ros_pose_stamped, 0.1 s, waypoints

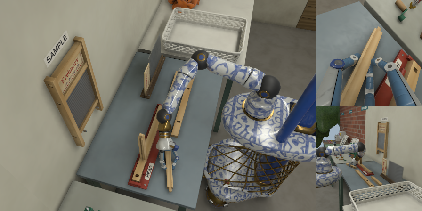R 442 395 19, -23 66 -71, 95 33 0, 18, tips 0 -32 150, 7 6 148, -8 6 148. Base. Camera 304 958 1291, 18 -57 -80, -96 -28 -1
pose: {position: {x: 0.4421, y: 0.3947, z: 0.0194}, orientation: {x: -0.537, y: -0.754, z: -0.220, w: 0.309}}
gripper: {position: 0.0180}
thumb: {thumb_x: 0.0000, thumb_y: -0.0316, thumb_z: 0.1502}
index: {index_x: 0.0073, index_y: 0.0064, index_z: 0.1477}
middle: {middle_x: -0.0075, middle_y: 0.0062, middle_z: 0.1478}
base: {forward: 0.0000, left: 0.0000, turn_left: 0.000}

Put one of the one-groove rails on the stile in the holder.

pose: {position: {x: 0.4421, y: 0.3946, z: 0.0194}, orientation: {x: -0.540, y: -0.750, z: -0.224, w: 0.310}}
gripper: {position: 0.0036}
thumb: {thumb_x: 0.0000, thumb_y: -0.0164, thumb_z: 0.1460}
index: {index_x: -0.0009, index_y: -0.0087, index_z: 0.1391}
middle: {middle_x: -0.0113, middle_y: -0.0049, middle_z: 0.1455}
base: {forward: -0.0008, left: -0.0005, turn_left: 0.000}
